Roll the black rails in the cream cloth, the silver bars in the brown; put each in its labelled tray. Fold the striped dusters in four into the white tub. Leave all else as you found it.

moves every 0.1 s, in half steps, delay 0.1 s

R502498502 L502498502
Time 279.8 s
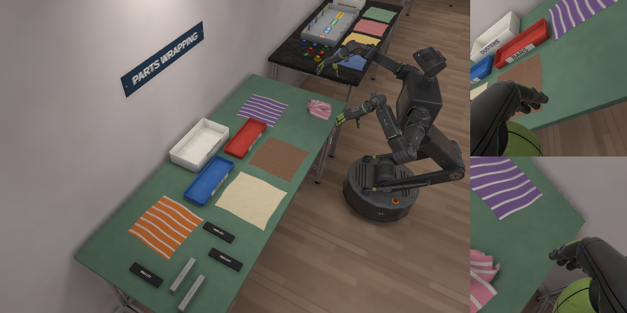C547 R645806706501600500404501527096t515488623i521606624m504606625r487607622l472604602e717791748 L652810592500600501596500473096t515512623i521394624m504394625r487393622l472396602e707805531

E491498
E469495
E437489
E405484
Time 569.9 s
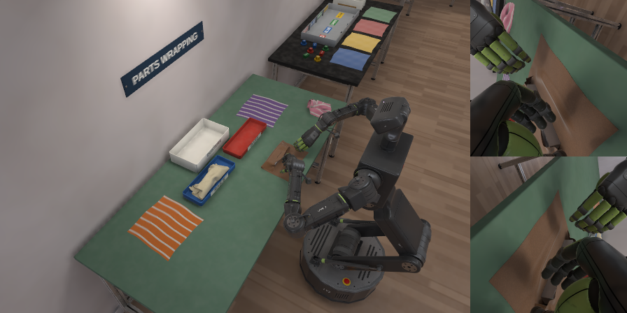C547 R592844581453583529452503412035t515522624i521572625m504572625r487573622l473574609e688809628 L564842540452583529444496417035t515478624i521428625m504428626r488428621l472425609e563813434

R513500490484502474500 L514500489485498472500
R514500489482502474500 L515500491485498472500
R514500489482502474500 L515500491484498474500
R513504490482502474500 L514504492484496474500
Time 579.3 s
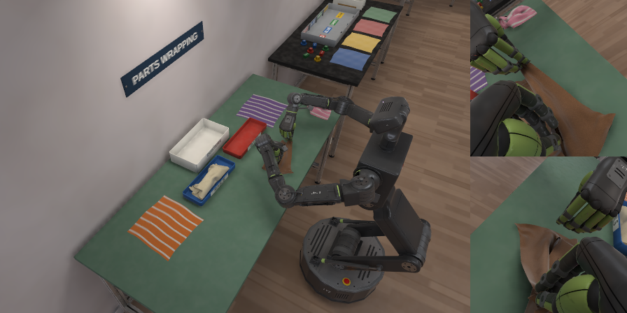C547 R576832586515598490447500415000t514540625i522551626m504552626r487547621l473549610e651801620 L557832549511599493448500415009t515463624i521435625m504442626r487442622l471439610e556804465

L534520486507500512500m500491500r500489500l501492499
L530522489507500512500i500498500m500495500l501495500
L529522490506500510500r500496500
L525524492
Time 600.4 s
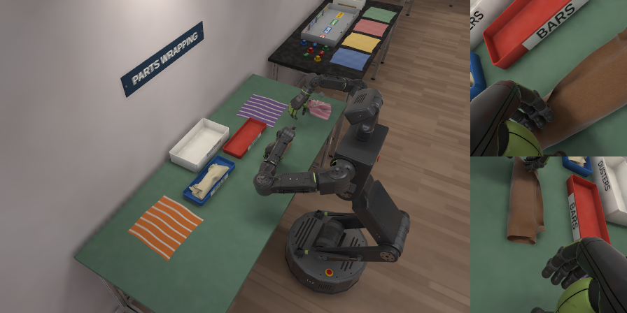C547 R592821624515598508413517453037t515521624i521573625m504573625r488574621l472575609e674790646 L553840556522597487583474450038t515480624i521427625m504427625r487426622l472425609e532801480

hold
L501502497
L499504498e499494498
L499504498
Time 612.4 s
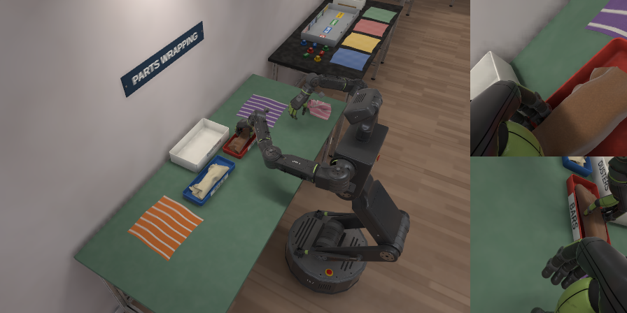C547 R592821624515598508413517453037t515521624i521573625m504573625r488574621l472575609e674790646 L512843609500600500577500436045t520489625i521428627m504430627r487432622l472440609e544797517

hold
hold
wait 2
L502496496
L502500496499502498500
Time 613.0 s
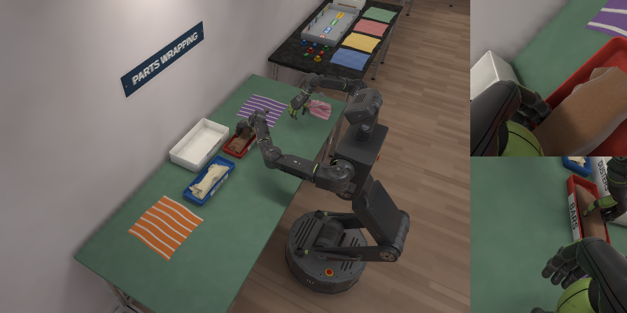C547 R592821624515598508413517453037t515521624i521573625m504573625r488574621l472575609e674790646 L512843609499600500577501436045t520489625i521428627m504430627r487432622l472440609e544796516

L502502496
L502502496
L502504496
L502504496
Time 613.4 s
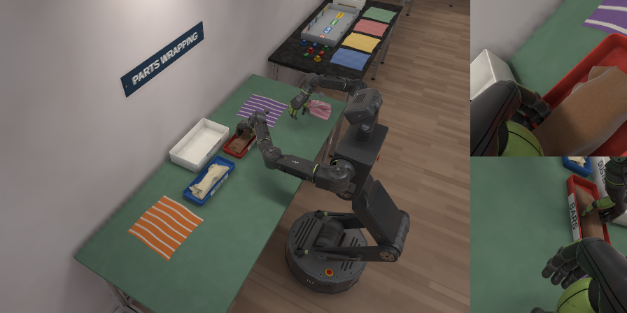C547 R592821624515598508413517453037t515521624i521573625m504573625r488574621l472575609e674790646 L512844609500600500576500435045t520489625i521428627m504430627r487432622l472440609e544797516

L502504496
L503504498
L502504496
L502504496
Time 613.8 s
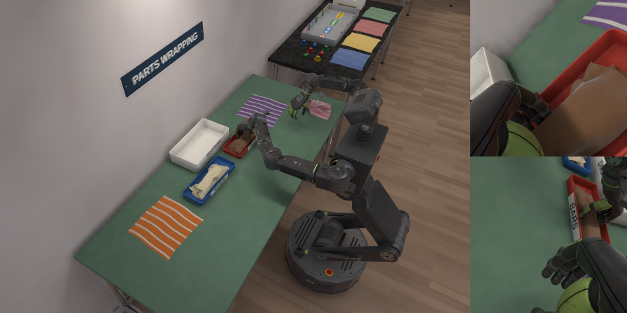C547 R592821624515598508413517453037t515521624i521573625m504573625r488574621l472575609e674790646 L513846609500600500576500435045t520490625i521428627m504430627r487432622l472440609e544798516

L502506496i499529490
L501494497
hold
hold
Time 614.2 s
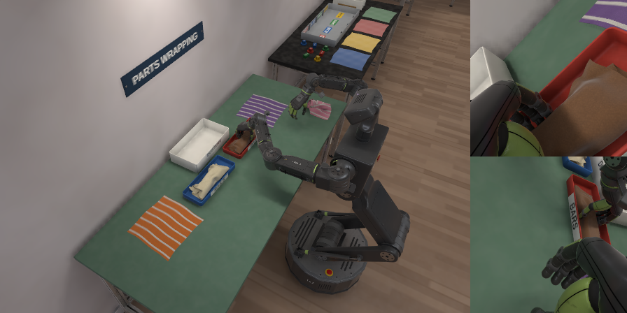C547 R592821624515598508413517453037t515521624i521573625m504573625r488574621l472575609e674790646 L513847609500600500576500435045t520490625i522428627m505430627r487432621l472440609e544798516

hold
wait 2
L502498496502502499500
L502500496
hold
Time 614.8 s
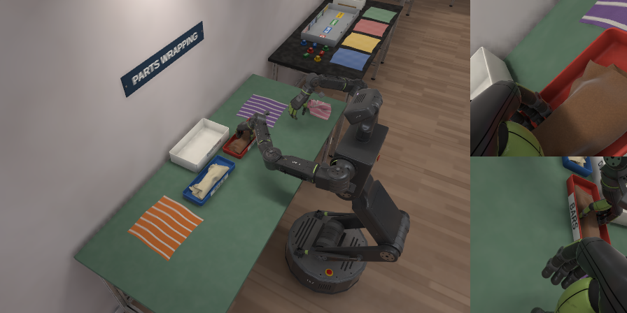C547 R592821624515598508413517453037t515521624i521573625m504573625r488574621l472575609e674790646 L513847609500600500576500435045t520490625i522428627m505430627r487432621l472440609e544798516

L501500497
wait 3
L502502496t499453486i498525492m500515495r500503499l500498501
Lt497472496i499510497m499502498r500494500l499488502
L502504496t495495500i499491499m499488499r500486501l499480501
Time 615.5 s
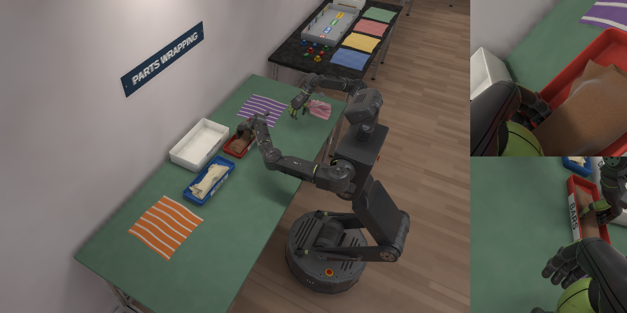C547 R592821624515598508413517453037t515521624i521573625m504573625r488574621l472575609e674790646 L513847609500600500576500435045t520490625i522428627m505430627r487432621l472440610e544799516

Lt495504500i500485499m500483499r501485501l501477499
L501502495500498500500t496507499i500486498m500484498r500485500l501485498
Lt497509499i500491499m500491499r500492499l502493499
L502498496t499503500i500498500m500497500l500496499
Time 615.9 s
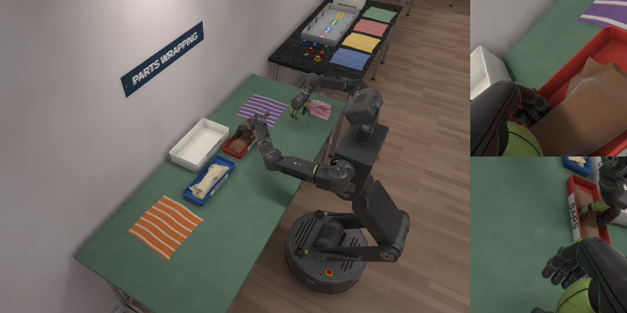C547 R592821624515598508413517453037t515521624i521573625m504573625r488574621l472575609e674790646 L513848609500600500576500435061t515491625i521415626m504415626r488417622l473416610e544799516

L502498496
Lt501499500l499497499
Lt501499500
Lt501499500i500501500m500501500r500503500l500502500
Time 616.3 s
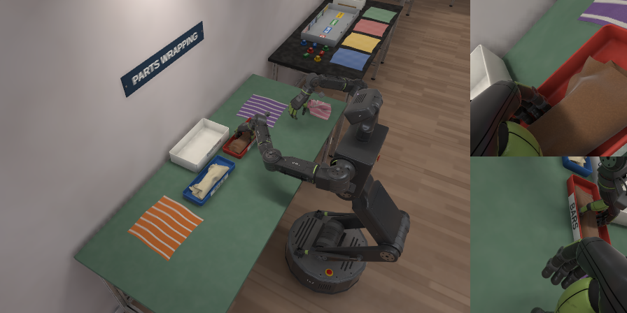C547 R592821624515598508413517453037t515521624i521573625m504573625r488574621l472575609e674790646 L513848609500600500576500435066t515494625i521413625m504412626r487413621l473411609e544799515

Lt501489500i500507500m500504500r500506500l500505500
Lt501481499i500511500m500506499r500505500
Lt500502500i500499500m500500499r500497500l500497500
Lm500497500
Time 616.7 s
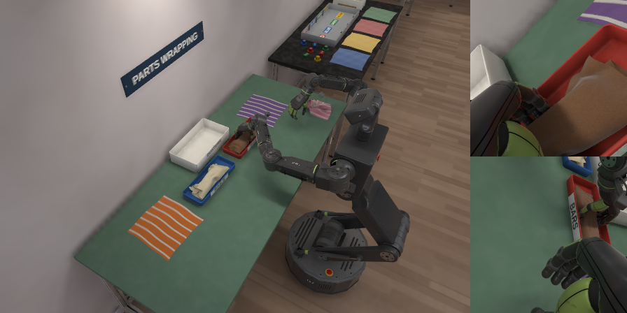C547 R592821624515598508413517453037t515521624i521573625m504573625r488574621l472575609e674790646 L514848609500600500576500435051t516484625i521419626m504416625r487418621l473415609e544799515

L501488497t499512500i500493500
L501474497t500505500i500497500
L501458497
L501444497t500499500
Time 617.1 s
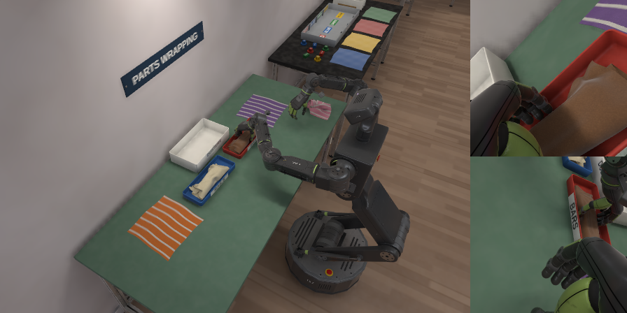C547 R592821624515598508413517453037t515521624i521573625m504573625r488574621l472575609e674790646 L514845609500600500576500435067t515494625i521412626m504413625r487413621l473411609e544798515

L500440496499504498500
L502444492498510497500
L503448482496516498500
L506452468495520496500
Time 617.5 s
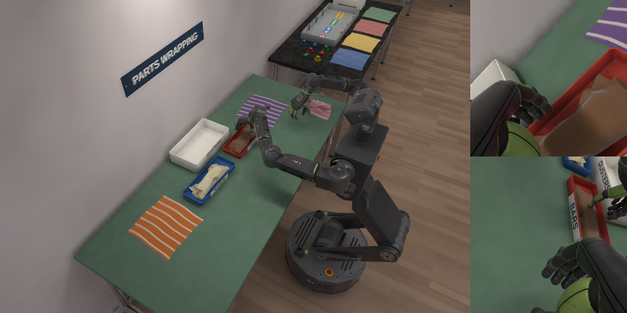C547 R592821624515598508413517453037t515521624i521573625m504573625r488574621l472575609e674790646 L514832608501600499573498431066t515494625i521412626m504413625r487413621l473411609e542793515

L509456457495522496500
L514460445494524494500e475484452
L514466445494520494500e478484452
L510476454497514495500
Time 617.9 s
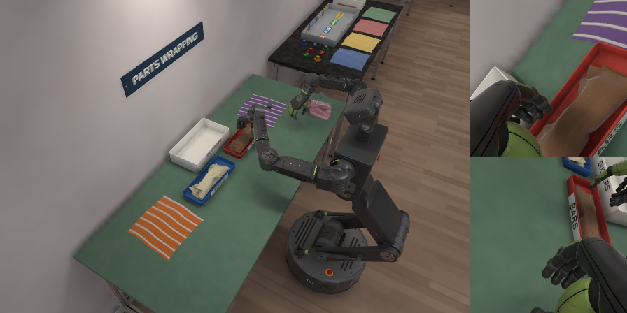C547 R592821624515598508413517453037t515521624i521573625m504573625r488574621l472575609e674790646 L516824598504600494560493420066t515494625i521412626m504413625r487413621l473411609e538789507

L508488472498510497500
L504496488
hold
hold
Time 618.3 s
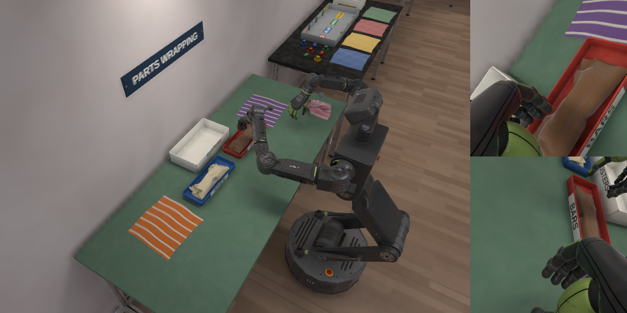C547 R592821624515598508413517453037t515521624i521573625m504573625r488574621l472575609e674790646 L517822593505600493555491417066t515494625i521412626m504413625r487413621l473411609e535788501

L501496497
hold
hold
L500498496
hold
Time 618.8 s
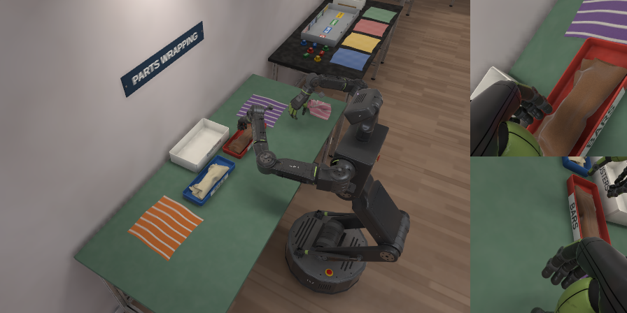C547 R592821624515598508413517453037t515521624i521573625m504573625r488574621l472575609e674790646 L517821593505600493555491417066t515494625i521412626m504413625r487413621l473411609e535788501

hold
hold
B500498500
B502492500
L502496499 B504483500
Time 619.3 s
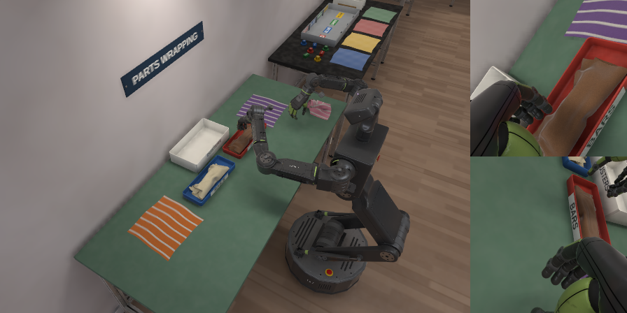C547 R592821624515598508413517453037t515521624i521573625m504573625r488574621l472575609e675790646 L517821593505600493555491417066t515494625i521412626m504413625r487413621l473411609e535788501

B506473500
B508465500
B510458499
B511452499
